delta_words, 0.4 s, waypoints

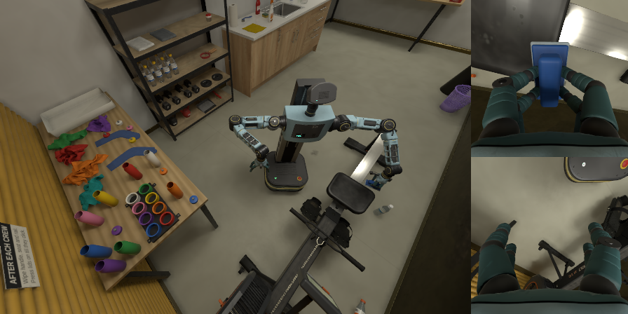R 121 1098 628, 0 100 0, 100 0 -5, 112, tips 19 -66 131, 19 66 131, -19 66 131, -19 -66 131. L 1035 1288 572, 4 100 -1, 53 -1 85, 23, tips 19 20 130, 19 -19 131, -19 -19 131, -19 20 131. Base. Camera 1869, -4 83 56, 100 5 0

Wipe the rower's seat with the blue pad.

R right 0m500500500r500500500 L left 26 down 53 near 32 tipnear 1 cw 13 tipright 1 close 15t500474489i500542471m500542471r500458472 B500500500
